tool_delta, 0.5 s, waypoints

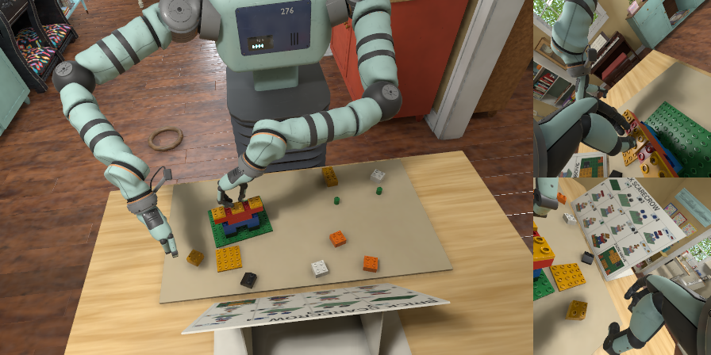R -281 699 424, 0 100 0, 50 0 -87, 28, tips 12 11 90, 13 67 91, 5 37 62. L -130 668 527, 0 100 0, 95 1 30, 13, tips 13 -27 105, 17 -52 105, 3 -52 105. Base. Camera 1594, -6 75 66, 100 8 0

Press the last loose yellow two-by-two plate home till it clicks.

R501500500500500500501t500500500i500500500m500500500 L501561511500501500501t500500500i500500500m500500500 B500500500
